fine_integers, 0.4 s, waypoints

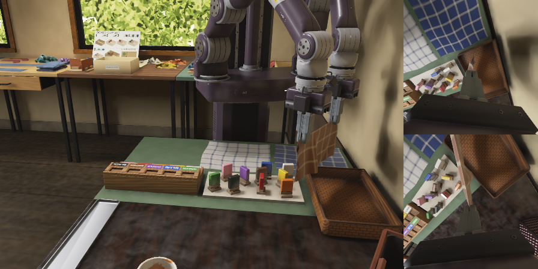R 503 -60 217, 0 0 -100, 81 59 0, 2. L 387 101 216, 0 0 -100, 81 59 0, 2. Base. Camera 1211 -477 525, -91 20 -36, 21 98 0
50262,-5985,21744,14292,27958,-72,203,38675,10063,21584,-14249,-27979,-34,196,0,0,0

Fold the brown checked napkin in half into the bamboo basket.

51234,-4856,21757,14144,27977,83,255,39376,11092,21627,-14112,-28021,-148,189,1,2,3
